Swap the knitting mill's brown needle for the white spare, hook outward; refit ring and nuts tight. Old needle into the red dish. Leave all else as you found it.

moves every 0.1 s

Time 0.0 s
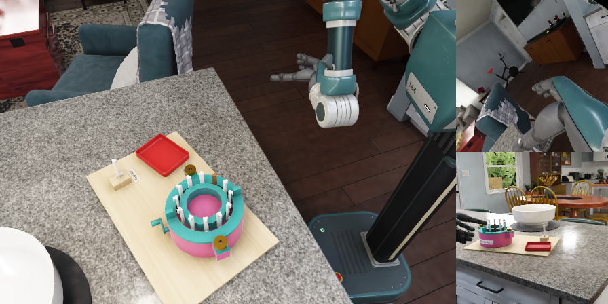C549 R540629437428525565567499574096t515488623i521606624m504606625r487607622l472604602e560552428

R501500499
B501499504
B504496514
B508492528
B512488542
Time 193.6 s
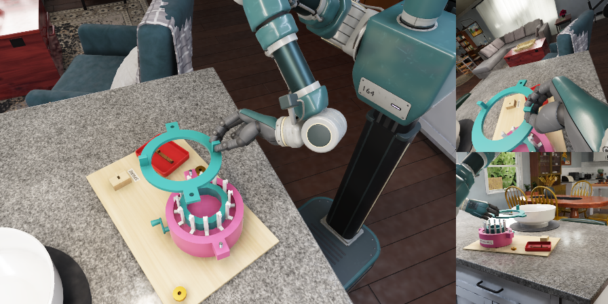C549 R497632369418551473468500595004t515539624i523558625m505558624r490541557l480538554e514558411

R530507468499496502500
R525507475499497501500
R517507484
R510508492500498501500e499513490
R504505497
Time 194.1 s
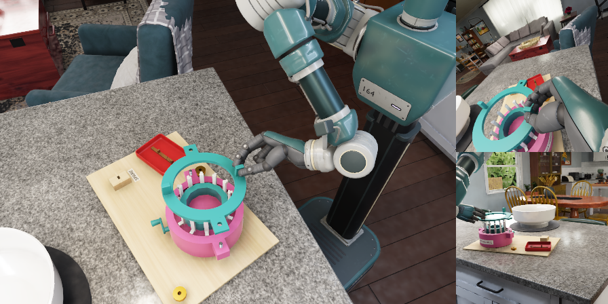C549 R508636358419549469464500593004t515539624i523558625m505558624r490541557l480538554e520564398

hold
hold
R502500501
hold
R501504500500499501500e497506499
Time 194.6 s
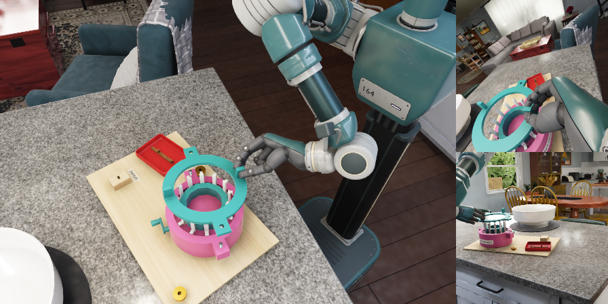C549 R508637358419549468463500593004t515539624i523558625m505558624r490541557l480538554e519565398

R501507500499498502500e495512497
R502510501499498503500e494514496
R502509501500498504500e496513495
R502508500
R501505500
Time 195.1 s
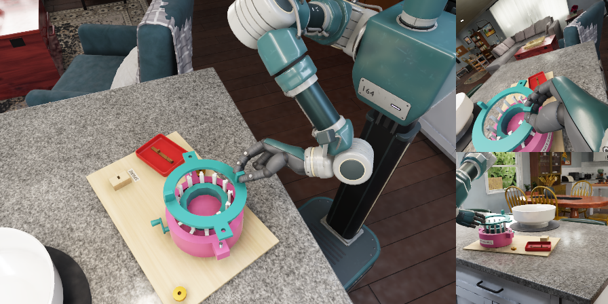C549 R508641358418545465460498592004t515539624i523558625m505558624r490541557l480538554e517571396

R499503501498500500500
R497502502497500499500
R496501502496500497500
R498500500496499496500
R501500498
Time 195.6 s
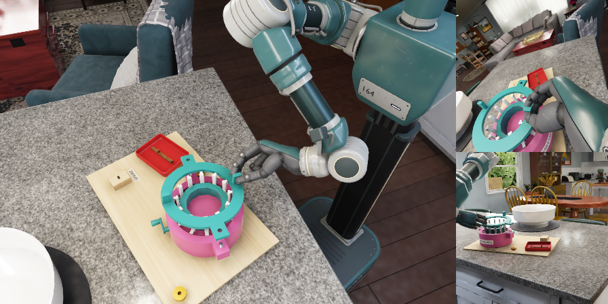C549 R506642358420547463460504592004t515539624i523558625m505558624r490541557l480538554e515571399

R504501496500500500500
R504503495503501503500
R502504497505500505500e504510490
R500503500504500504500
R499501502502500501500
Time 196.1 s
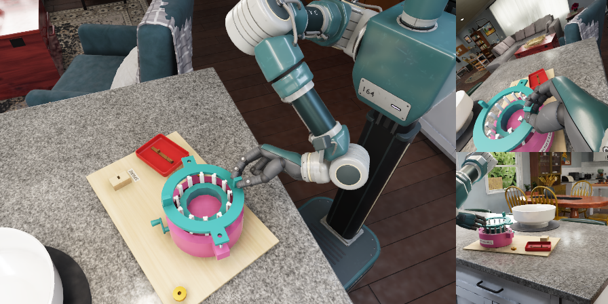C549 R507644357418545465460499592004t515539624i523558625m505558624r490541557l480538554e516573396

R499496501502500497500e499493504
R499493500502500494500e501486507
R500493500502500494500e502485507
R501496500502500495500e503489505
R502498500e502494502
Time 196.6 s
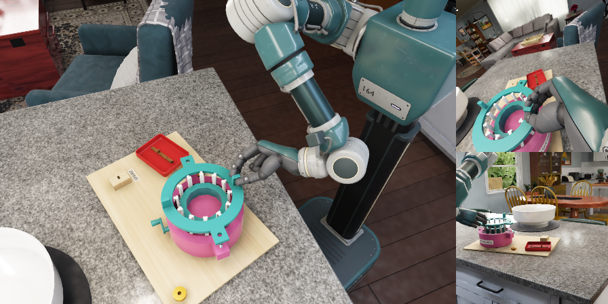C549 R506642357422553467460499592004t515539624i523558625m505558624r490541557l480538554e516568399

R503500500
R503500501500500500500
hold
hold
hold
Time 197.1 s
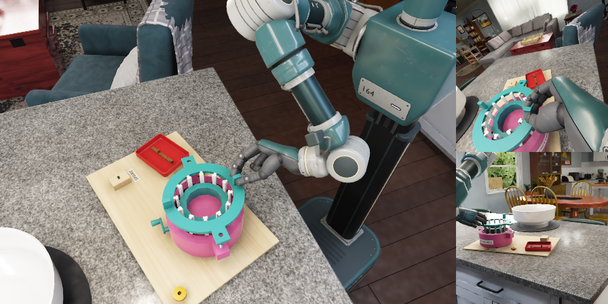C549 R507642357423554467460499592004t515539624i523558625m505558624r490541557l480538554e517568399

R502503500500500501500
R502506500
R502509500500500501500
R501510500
R501510500
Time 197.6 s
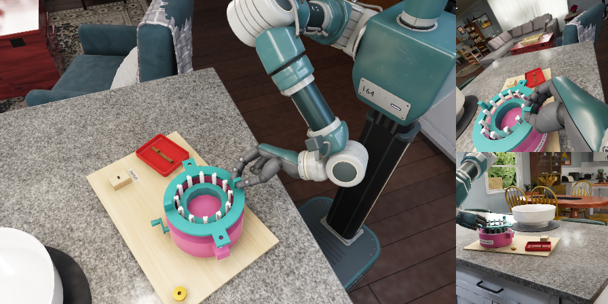C549 R507646357422554467460499592004t515539624i523558625m505558624r490541557l480538554e517570397

R501508500e495512498
R502505500
R501502500
hold
hold
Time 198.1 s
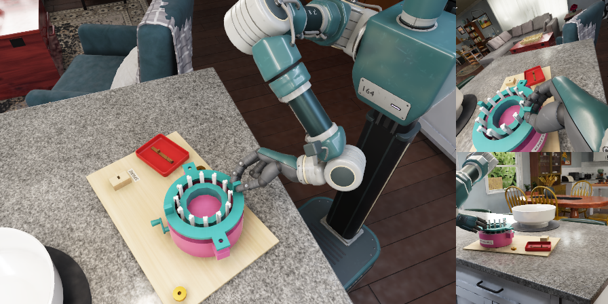C549 R507648357422554467460499592004t515539624i523558625m505558624r490541557l480538554e515573396

R502501500
R502502500
R501503500
R501503500
hold
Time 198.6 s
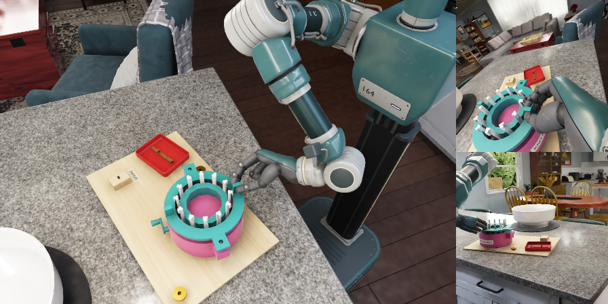C549 R507650357422554467460499592004t515539624i523558625m505558624r490541557l480538554e515574396

R502501500
hold
R501499500500501500500
R501499500
hold
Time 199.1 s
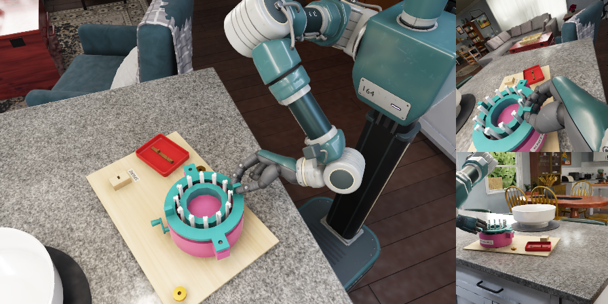C549 R507650357422554468461499592004t515539624i523558625m505558624r490541557l480538554e515574396

R502500500
R502502500
R501505500500500501500
R501506500e497508499
R501505500e495511500
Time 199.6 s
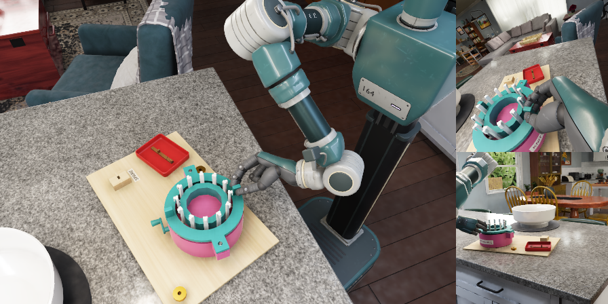C549 R507652357422554468461498592004t515539624i523558625m505558624r490541557l480538554e515576395

R501503500e495508501
R501501500
hold
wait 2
Rt501513496i499494498m500494498l499500500
Rt501500500i500499500m500499500l500500501
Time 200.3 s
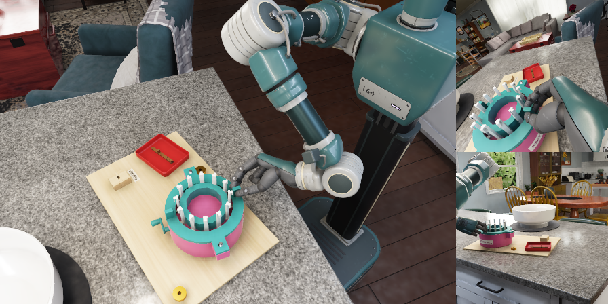C549 R507653357422554468461498592004t515539624i523558625m505558624r490541557l479538554e514578395

Rt500499500i500501500m500501500l501500500
Rt500499500i500502500m500502500l501500500
Rt500499500i500502500m500502500
Rt500498500i500503500m500503500
Rt500497500
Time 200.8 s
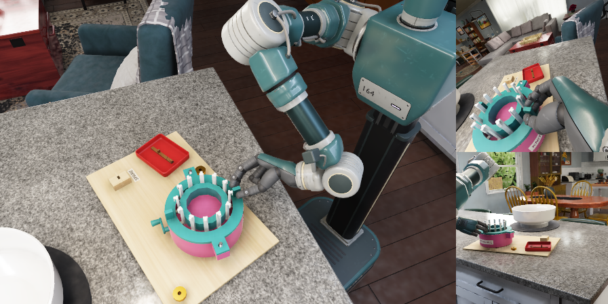C549 R507653357422553468461498592011t515535624i524562625m506561625r490541557l479538554e514578395

Rt500495500i500501500r500500502l500500501
Rm500501500r500500504l500500502
Rt500497500i500501500r500499503l500501504
R504498502m501501500r499501504
R509495503r499500504l500501503
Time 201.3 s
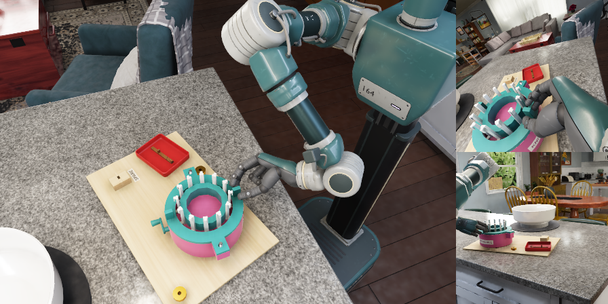C549 R507652358422553468461498592018t515530624i524563625m506563625r490541562l479539558e514578395

R514490504500499499500l500500502
R517485504501497498500r500500502
R512483501501494497500r500500502e503482507
R502486496502490496500e505475510
R495489493502489496500e504475512
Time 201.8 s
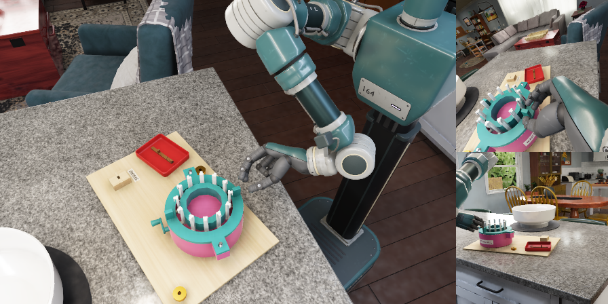C549 R512646357429558461451499587018t515530624i524563625m507563625r490541566l479539559e516571398

R493492492502491496500
R496495494502494497500t500499500
R499497497
hold
hold
hold
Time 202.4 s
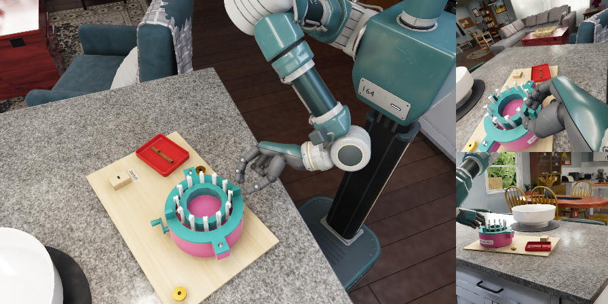C549 R510644355434561457445499584019t515530624i524563625m507563625r490541566l479539559e516566401

hold
hold
R501501500
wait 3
Rt500499500i500503501
Rt500490502i499513503m499494496
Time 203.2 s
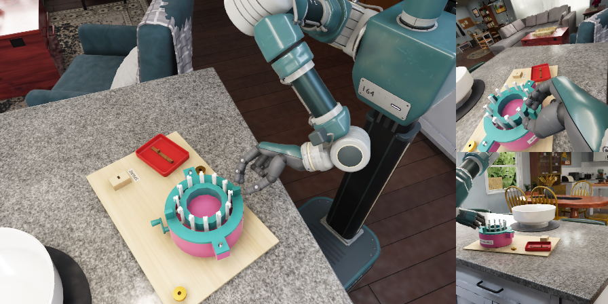C549 R510644355434561457445499584021t514529624i524566626m506563624r490541566l479539559e516566401

Rt500476502i497527502m498482477
Rt500466500i494533499m499481461
Rt501469497i495527496m500490460
Rm501498479
Ri497505498m501501490
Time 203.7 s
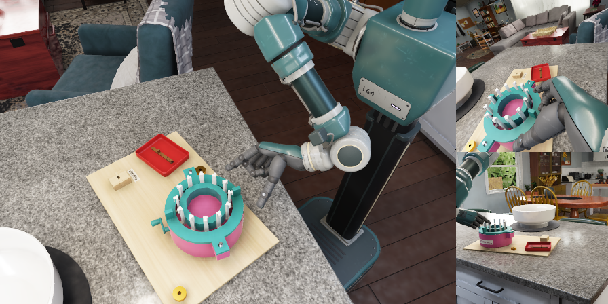C549 R510644355434561457445499584069t515489623i518603625m506543578r490541566l479539559e516566401

hold
hold
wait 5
R501496500501498499500t500508501i500496501
R501491501501495498500t500514501i500491501
R501485501502492496500t500515501i500488501
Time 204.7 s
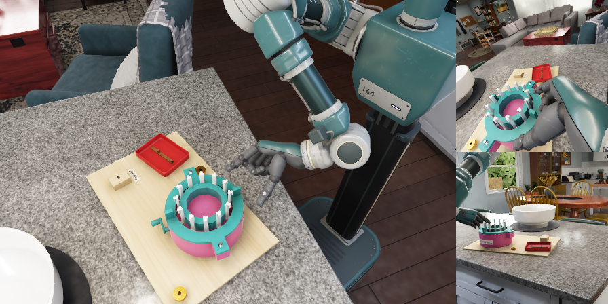C549 R510643355436562456443499582059t515496624i516597626m506544575r490541566l479539559e515565403

R500481501503489495500t499513500
R498479499505486494500t500513500
R496479496506484494500t500513500i500494499
R493483491506484494500t500512500i499491499
R490488487506483494500t500509500i499490499
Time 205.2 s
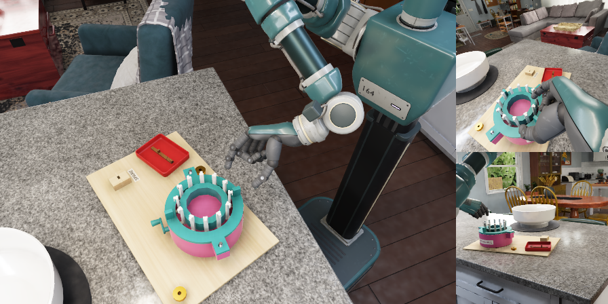C549 R508633353455572448424500566032t515517624i515584626m506544575r490541566l479539559e511557418

R487493482507483494500t500501500i500489500
R484495480508483495500t500501500i500495500
R483497478508483496500t500502500i500495500
R484498478507483496500i500496499m500500499
R484498477508483496500t501516497i502482497m500500497r500500498l500501498e494504508
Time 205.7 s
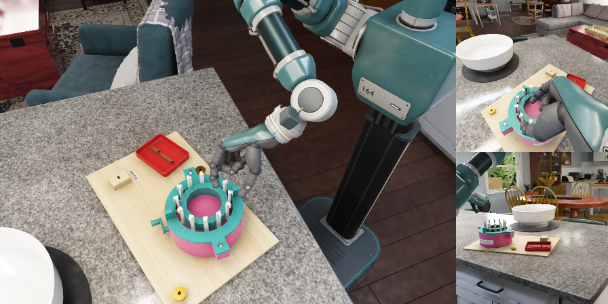C549 R500632343478583448408501540022t515521624i515574625m506544574r490541566l479539559e506558427

R484498477508483497500t500501500i500499500m501500500r500499500l501500500e495505505
R484499477508482498500t501511497i501490498m500500499r500500499l501500499e495507502
R484501478509482498500t500493501i499507501m500500502r500500501l500500501e494509500
R484502479509483499500l500500501e495509497
R485504479508483499500m500500501e495511494
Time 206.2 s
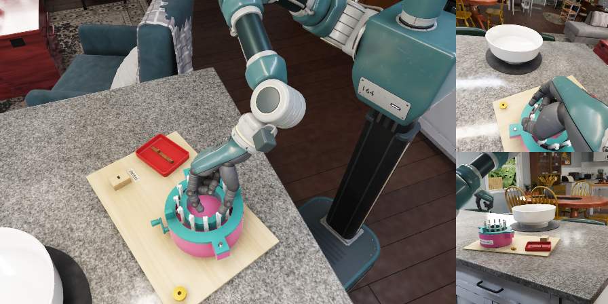C549 R492632332498591458401502510016t516525624i516569625m506544574r490540566l478539559e504561427

R487509480508483500500
R488512482509483500500
R490516484509483501500
R490518484509483501500
R491521485508482502500
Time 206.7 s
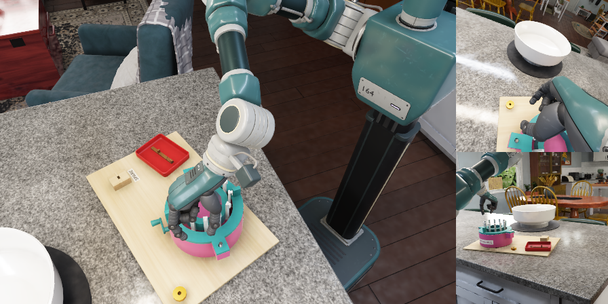C549 R485640323509596474402503480020t515522624i515572625m506544574r490540566l479539560e502568422

R491522485508482502500
R492522486508483503500
R492521486508483504500
R492521485508483504500
R492521485508483504500
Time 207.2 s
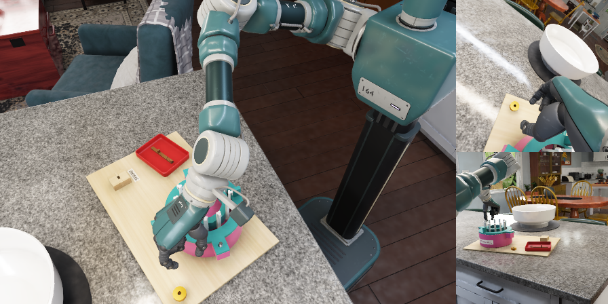C549 R480652316510599492413505451020t515522624i515572625m506544574r490540566l479539560e501578414

R492522485508483505500
R492522486507483506500
R493521487506484505500
R495521489505486505500
R497521494503492503500
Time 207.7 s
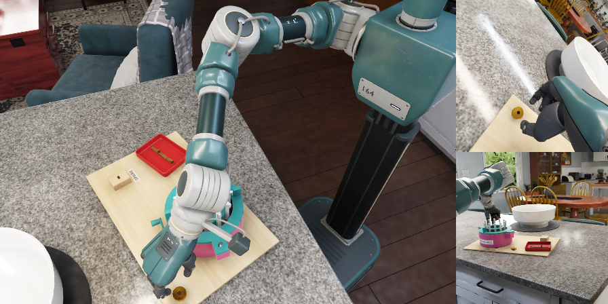C549 R475663310502600506430506429020t515522624i515572625m506544574r490540566l479539560e503589405

R499519498501496502500
R500511500
hold
hold
hold
hold
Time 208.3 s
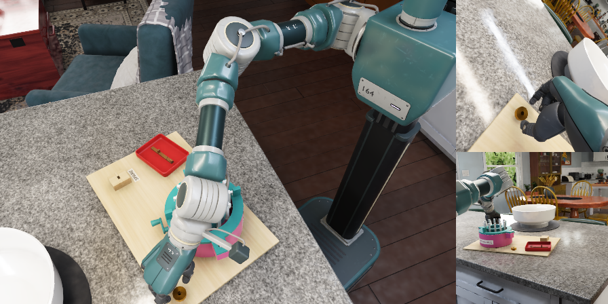C549 R475668309501600507432505427020t515522624i515572625m506544574r490540566l479539560e503592404

hold
R502499500
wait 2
R503505500
R505511500e499513499
R504515501e498517499
R502513501500501500500
R501507500
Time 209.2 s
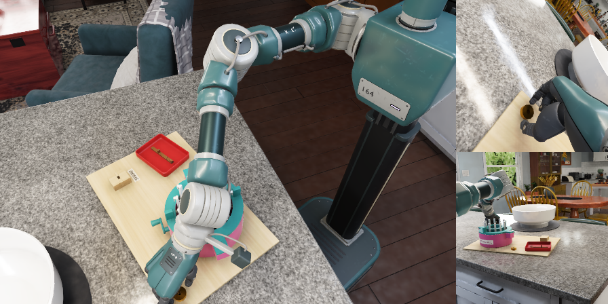C549 R475674309501600507432506427020t515522624i515572625m506544574r490540566l479539560e503597404

hold
hold
hold
Rt500505500i500497500
hold
Rt500505500i500497500
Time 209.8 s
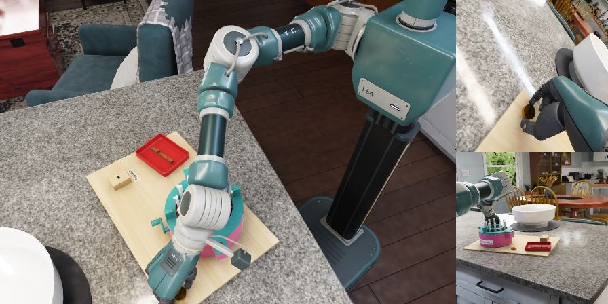C549 R476674309501600507432505427016t515526624i515570625m506543574r490540566l479539560e503597403

Rt500504500i500497500
Ri500497500
Ri500497500
Ri500499500
Rt500507498i500494499m500500498r500500498l500500499
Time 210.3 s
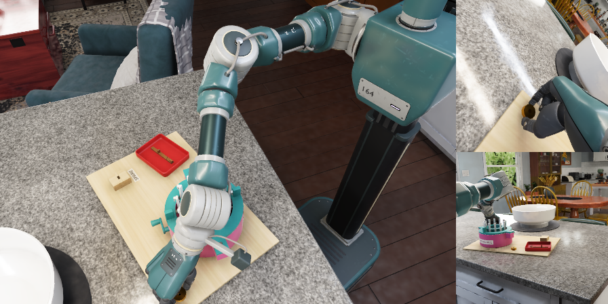C549 R476674309501600507432505427012t515528624i515568625m506543574r490540566l479539560e503597403

R502500501t500510497i501492498m500500497r500500497l501500497
Ri501492498
Ri501492498l501500498
Rl500499498
Rt501508498
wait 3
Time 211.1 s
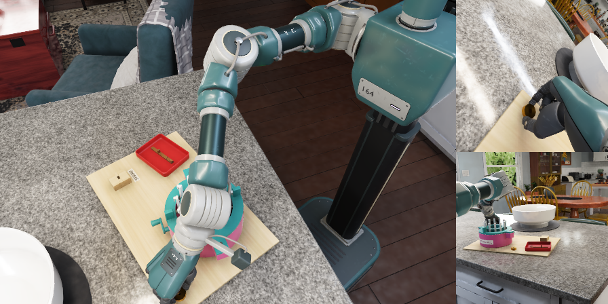C549 R476674310501600507432505427010t515530624i515567625m506543571r490540563l479538555e503597404

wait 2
R502492500
R503483501500499500500
R508472505500496500500
R515466512500493500500
R523461519500488500500
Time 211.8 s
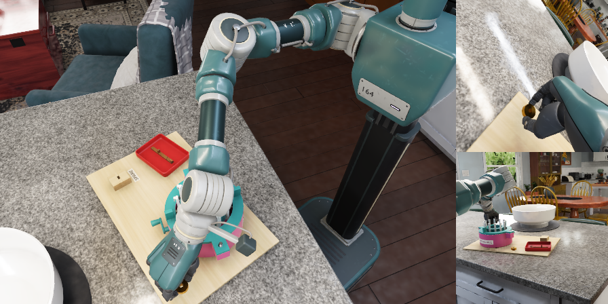C549 R478665311500600507436505424010t515530624i515567625m506543571r490540563l479538555e501590408

R530460524500484500500
R533462527500482500500
R533467526501483500500
R529480523501486499500
R524493519501489499500
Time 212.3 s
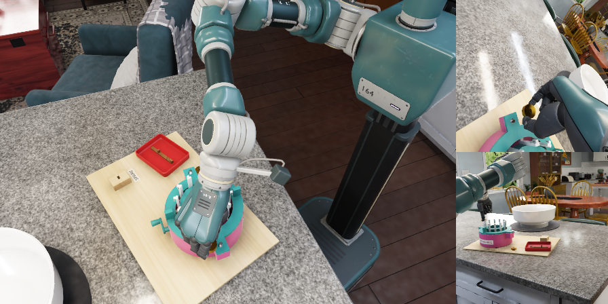C549 R493647324498600506459505409010t515530624i515567625m506543571r490540563l479538555e497579425

R515504512500493499500e497499511
R508509505500497500500
R504508501
hold
hold
